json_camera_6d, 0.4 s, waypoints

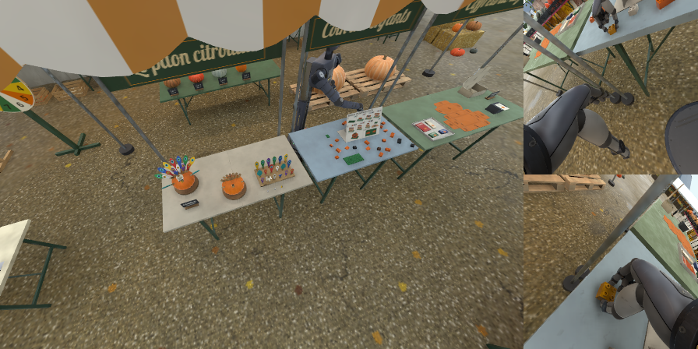R 1181 -711 2146, 3 55 84, 86 -43 25, 15, tips 15 25 125, 15 68 126, 6 43 74, -10 40 66, -21 39 59. L 947 -974 2296, -2 54 84, -85 -46 27, 96, tips 15 12 123, 21 -106 124, 4 -106 125, -13 -107 122, -28 -104 102. Base. Camera 2259, -4 -55 -83
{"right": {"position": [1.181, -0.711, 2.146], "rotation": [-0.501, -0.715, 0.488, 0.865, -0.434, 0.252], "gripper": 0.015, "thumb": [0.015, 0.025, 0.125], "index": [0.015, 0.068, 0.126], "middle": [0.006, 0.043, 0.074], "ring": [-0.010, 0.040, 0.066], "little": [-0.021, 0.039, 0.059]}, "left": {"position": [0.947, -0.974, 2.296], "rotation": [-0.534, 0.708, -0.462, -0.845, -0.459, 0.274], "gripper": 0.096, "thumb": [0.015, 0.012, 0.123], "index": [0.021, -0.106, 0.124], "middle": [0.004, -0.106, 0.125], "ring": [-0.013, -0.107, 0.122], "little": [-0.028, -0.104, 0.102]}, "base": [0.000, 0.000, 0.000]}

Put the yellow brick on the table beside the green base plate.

{"right": {"position": [1.174, -0.723, 2.119], "rotation": [-0.494, -0.718, 0.490, 0.869, -0.428, 0.248], "gripper": 0.000, "thumb": [0.018, 0.063, 0.109], "index": [0.021, 0.032, 0.109], "middle": [0.006, 0.044, 0.069], "ring": [-0.010, 0.040, 0.061], "little": [-0.020, 0.039, 0.055]}, "left": {"position": [0.948, -0.974, 2.296], "rotation": [-0.534, 0.708, -0.462, -0.845, -0.459, 0.274], "gripper": 0.096, "thumb": [0.015, 0.012, 0.123], "index": [0.021, -0.106, 0.124], "middle": [0.004, -0.106, 0.125], "ring": [-0.013, -0.107, 0.122], "little": [-0.028, -0.104, 0.102]}, "base": [0.000, 0.000, 0.000]}
